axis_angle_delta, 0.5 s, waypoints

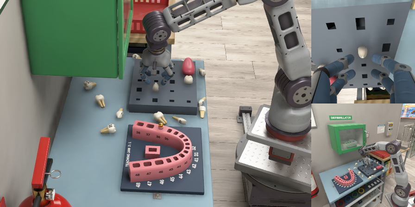R 544 -451 81, -29 -11 -95, 34 -94 0, 34, tips 18 -25 146, 18 25 147, -18 24 147, -18 -25 147. Base. Camera 1925 143 1100, -73 -32 -60, -41 91 3

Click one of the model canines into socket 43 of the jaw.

position: 0.0 0.0 -2.2; rotation: -0.05 -0.15 -0.99 0.2; gripper: 1.6; thumb: 0.0 1.0 0.0; index: 0.0 -0.9 0.0; middle: 0.0 -0.9 0.0; ring: 0.0 0.9 0.0
base: 0.0 0.0 0.0
